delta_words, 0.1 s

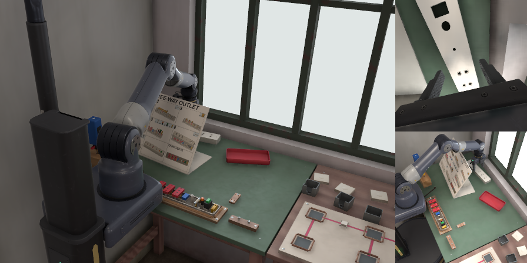R -7 828 1704, 8 100 -3, 37 0 93, 74. Base. Camera 882, 1 45 89, 100 -3 0

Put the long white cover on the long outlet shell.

R down 9 near 1 close 7 B500500500
